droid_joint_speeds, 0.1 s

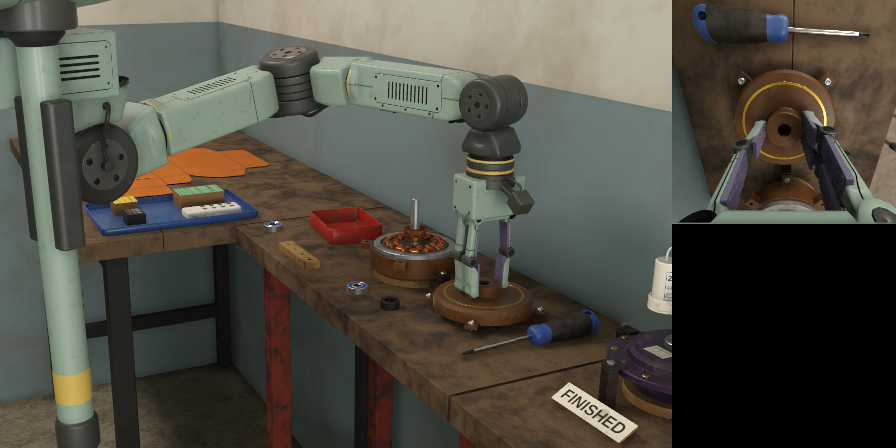R joints 1 102 91 91 78 89 19, 599 -403 855, 0 0 -100, -93 36 0, 44. Torso joints 603. Base. Camera -400 -1068 1282, 69 66 -28, 69 -72 0

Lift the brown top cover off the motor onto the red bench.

[0.00, -0.03, 0.04, 0.03, 0.03, -0.05, -0.02, 0.71, 0.000, 0.000, 0.000, 0.00]
